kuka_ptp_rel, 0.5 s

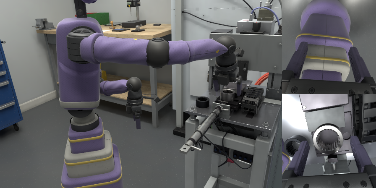R joints 92 33 -84 46 95 -72 -32, 534 -208 875, 25 24 -94, 68 -73 0, 68. L joints 5 1 -43 107 -1 -106 43, 227 -2 682, 0 0 -100, 0 -100 0, 68. Torso joints 288. Camera 113 -941 1210, 14 91 -38, 98 -18 -6

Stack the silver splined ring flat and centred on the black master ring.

R: PTP_REL {A1 -0.95, A2 -1.19, A3 0.23, A4 -1.90, A5 -0.01, A6 0.70, A7 -0.97}
R: GRIP(37.0)
